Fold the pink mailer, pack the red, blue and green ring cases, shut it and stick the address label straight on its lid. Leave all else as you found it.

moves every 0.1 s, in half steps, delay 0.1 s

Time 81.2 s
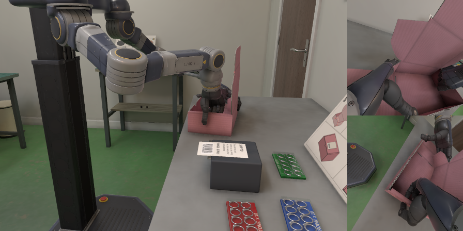C519 R526583465491594466528535589002t519532608i520552599m506545563r490544555l478542551e470526407 L544577514472549418404486524096t524537606i521370607m504369608r487369605l469375583e478539617

R495538492506502500500 Li499505503
R495536492493504506500i501496499
R495536492486506508500 Lm500505502
R496528494485506507500
R495526496489504507500i499494500
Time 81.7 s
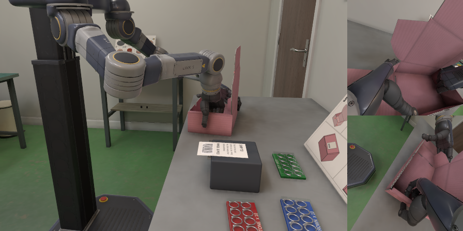C519 R526585465491593465528536589002t519532608i522553601m506545563r490544555l478542551e469527407 L544577514472549418404486524096t524537606i521370607m504369608r487369605l469375583e478539617

hold
R495522496
hold
R495522496502500501500
R495528496507500498500 Li499505502
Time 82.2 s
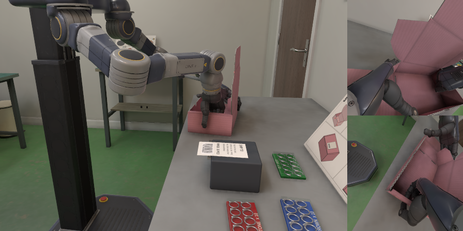C519 R526586465488591461528540587002t519532607i520553600m506545563r490543555l478542551e471527409 L544576514472549418404486524096t524537606i521370607m504370608r487369605l469375583e478539617

R496534494514500497500
R494538493521500495500e463528484
R495538492521502495500e461532485 Lt476489505
R493540491506502500500
R493540491491504507500i500497501 Lr501500500
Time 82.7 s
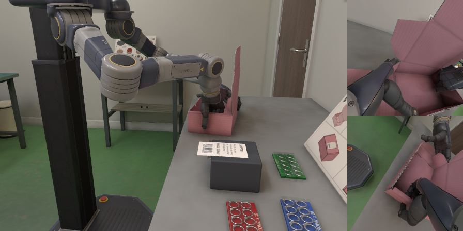C519 R526587466494596473528528592002t519530609i520550601m506545563r490544555l478542551e466530406 L544577514472549418404486524096t524537606i521370606m504369608r487369605l469375583e478539617

R495536492486506510500 Li499504503
R496530494485506507500
R496530494489504507500 Lt476489506
Li499505504
hold
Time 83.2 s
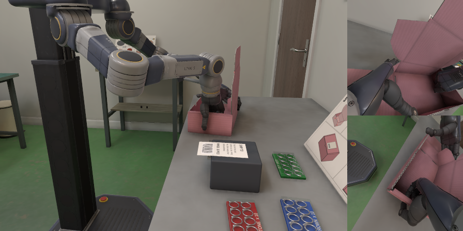C519 R526588465490592462528539588002t519532607i520553600m506545563r490544555l478542551e471527408 L544576514472549418404486524096t523537606i521370606m504369608r488369604l469375583e478539617

hold
R496520494 Lt476489505r499500500
R496512494
R496502494 Li500505503
R496496494t501514492i501495500
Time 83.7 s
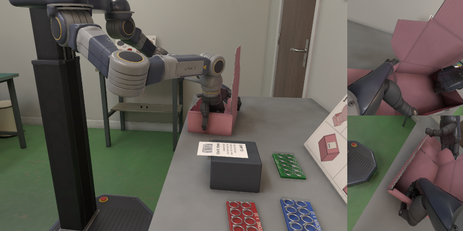C519 R526587465489592462528539588002t518533608i520553601m506545563r490544555l478542551e471527408 L544576514472549418404486524096t523537606i521370607m504370608r487369605l469375583e478539617

R496494494500502500500t500505497i500498499
R498494495503502499500t500499499i500500499 Lm500504502
R500496494505502498500 Lt476488506
R500496494507502498500t500500499i500499499 Li498504502m500503502
R500494494507502498500t500500499i500501500
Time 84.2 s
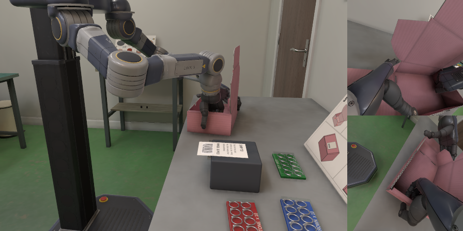C519 R525586465489593465528537588004t518531608i520554601m506545563r490544556l478542551e470527407 L544576514472549418404486524096t523537605i522371608m505370608r487369605l469375583e478539618

R500494494508502497500t500497499i499504500r500500499 Lt475488506i498503502
R500496494508502497500t500495499
R501494492510502497500 Li497503502m499503501
R501486492514500497500t499498499i499505503m500499505r500499502l501498502
R499478491519500494500i498508505m500500506r500497504l501497503e470508482 Lm499502501
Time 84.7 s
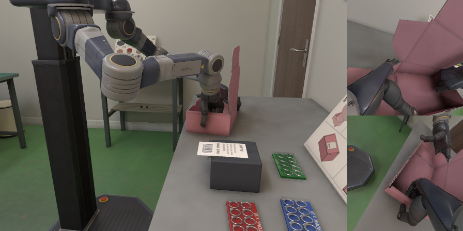C519 R525584465491595471529530591011t518526607i519558601m506545563r490544556l478541551e467529406 L544576514472549418404486525096t523537606i521371608m504371609r487369605l469375583e478539617

R499474491524502492500m500499507r500496509l501499505e465510480 Lt475488506
R499476491522502493500i499505503m500500506l500500503 Li499502501
R499486491514502497500m500499506r500498506l500500502 Lm500501500
Rt500501499m500498505r500499506l500500502 Li500502501m499500500
Rm500498505r500499503
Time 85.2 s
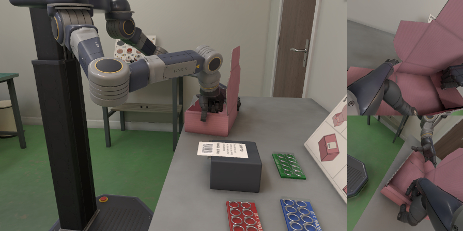C519 R525579465496599487531514594016t518526607i517567607m506545575r490540566l478539556e460531402 L543576513472549418404485524096t523537606i520371607m504371609r487369605l469375583e478539617

R500504496500500500500m500498504l500500502
Lm500500499
Rt499500500m500499502r500500499l501500502 Li500502501
Rm500499500 Lm501499500
R500508496m500500498r500501498 Li501502501m501499500
R500510496492500503500t500504499i500497499m500500497r500501498l500500499
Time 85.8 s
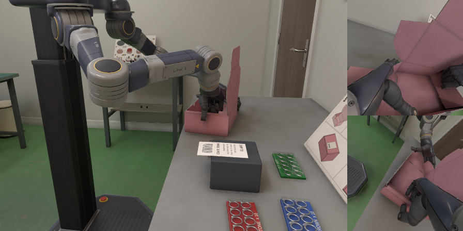C519 R525578465496599487530514594014t517526606i517567607m506543577r490539568l479539560e460531402 L543577514471549418404485524096t523537606i520371607m504370608r487369605l469375583e478539617

R501510498483500506500t501508498i501493498m500499497r500500497l500500497
R501512498480500507500t501513495i502489495m500500497r500500497
R501512498483502506500t501516494i502487494m500500497r500500497l501500497
R500510500485502505500i501492496m500500497r500500497
R499510502487500506500t502516494i501493498m500500497r500500497l501500498 Li500502502
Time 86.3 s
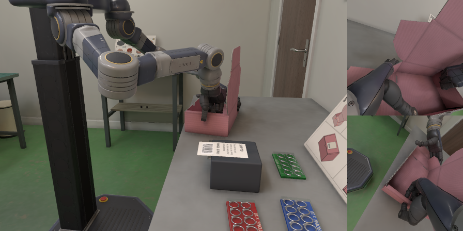C519 R525580464492596473530529591005t517531604i519556603m506544572r490541564l479539556e466527404 L543577513471549418404485524096t523537606i521370607m504370608r487369604l469375583e478539617

R501512503490500505500t502516494i501495499m500500497r500500497l500500498
R501512503492500503500i501496500m500500497r500500497l500500498
R500514504495502502500m500500497r500500497l500500498 Lt475487506r501500500
R500516504493502502500m500500497r500500497l500501498
R500518504492500503500i500495498m500500497
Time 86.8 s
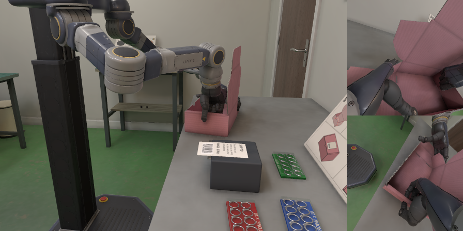C519 R525580464489593465529537588002t518533606i520555603m506545568r490542560l479540553e470525406 L543576513472549418404485524096t523537606i521370607m504370608r488369604l469375583e478539617

R500518504492500503500m500500497r500501497l500501499 Lt475487506
R500518504m500500497l500501499 Li501503502
hold
hold
R500512506500500500500
R500504504504500500500
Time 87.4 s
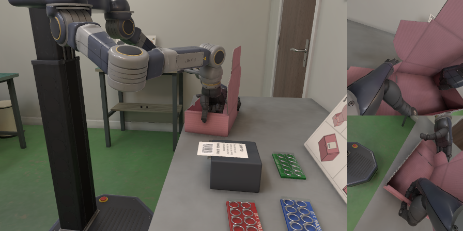C519 R525581464488592462529540587002t519533606i520554601m506545564r490543557l478541551e471524407 L543576513472549418404485524096t522537606i521370607m504370608r488369604l469375583e478539617

R500496504510500497500
R500490504512500496500
R500484504515500495500t501514491i501495498m500500498r499500499
R500482504522500493500e472512483 Lt475486507
R499484502529500492500i501494497m500499499e462520481
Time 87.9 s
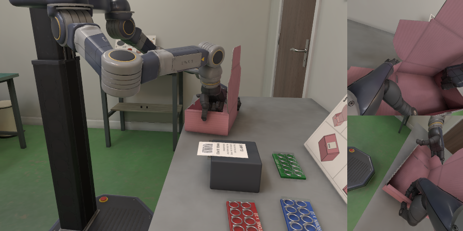C519 R525578465491596472530529591003t518533607i519555604m506547565r490543557l478541551e467526405 L543577514472549418404485524096t522538605i522370607m504370608r488369604l469375583e478539618

R500488500531500490500r500500499l500501500
R501490498529502492500m500498499
R501492498517502494500m500498499
Ri501495496m500498499 Lt474486507i499503501r499500500
Rm500498499
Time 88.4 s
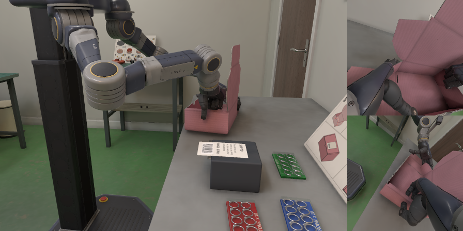C519 R525577465498600492530508595004t518533608i519554604m506549567r490543556l478542551e458533402 L543576514472549418404485524096t522538605i522370607m504370608r488369604l469375583e478539618

hold
Rm500498499 Li498502502
R501504498 Lt474486507
R501512498 Lr501500500
R500516500 Lt474486507
R499516502504502500500
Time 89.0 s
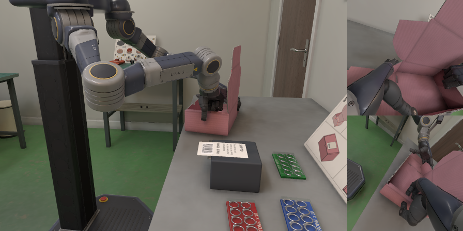C519 R525578465498600492530508595004t518533608i519554604m506550567r490543556l478542551e457534402 L543576514471549418404485524096t522537606i520370607m504370608r487369604l469375583e478539617

R499516502 Lt474486507
R499518502t501514491 Li500503502
R499524502504500501500 Li501503502
R499530502t501514491i501496499
R499536502504500501500
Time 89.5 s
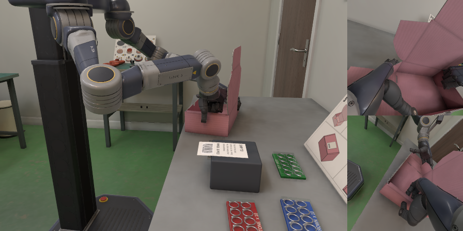C519 R526580465500600495531505595004t519533607i520553603m506550566r490544555l478542551e456535402 L543576513472549418404485524096t523537606i520370607m504370608r488369604l469375583e478539617

R499540502506502502500
R497540501
hold
hold
R500542506 Li501504502
R503542510 Lt474488505
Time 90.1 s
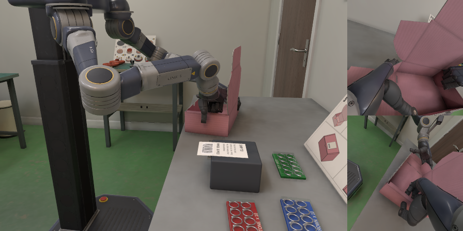C519 R526580465501600495530505595004t519532607i520553603m506550566r490544555l478542551e456536403 L543576514472549418404485524096t523536607i521370607m504370608r488369604l469375583e479539617

R505544510
R506546513 Lt474488505i501504503
R504548512 Lt474487505r499500500
R504550512m500498500 Li502505504
Lt474487505
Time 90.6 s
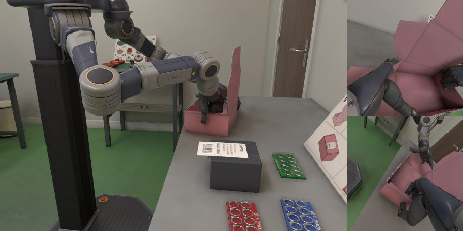C519 R526580465502600494531505595004t520531607i520551603m506549566r490543554l478542551e456536403 L543576513472549418404485524096t521537606i520369606m504369608r488369604l469375583e478539617

Lt474487506
Lt474486506i502506504
Rm500498499 Lm500502501
R503544510 Li502507505
R502536507e494512504
